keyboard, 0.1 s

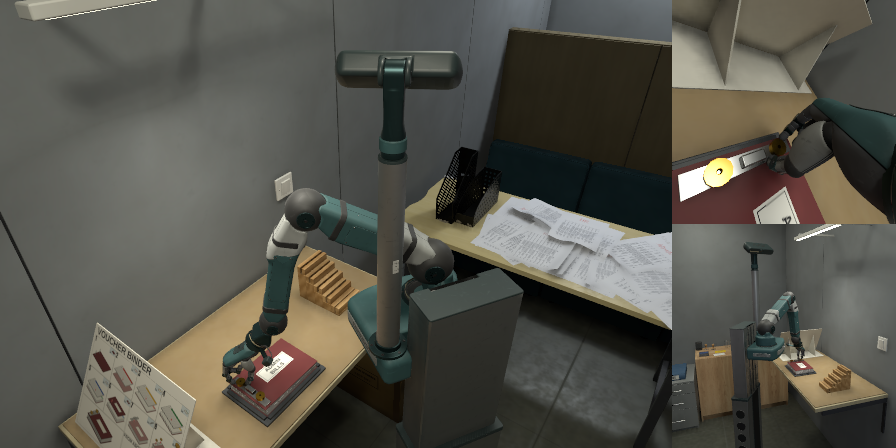R -317 1122 926, 0 100 -6, -100 0 4, 16, tips 15 25 124, 16 69 125, 7 43 73. Base. Camera 1188, -2 54 84, 100 4 0

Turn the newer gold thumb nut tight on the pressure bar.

> s1 i3 q5 x11 thumb 1 9 -2 index 1 -8 -2 middle 1 0 -2
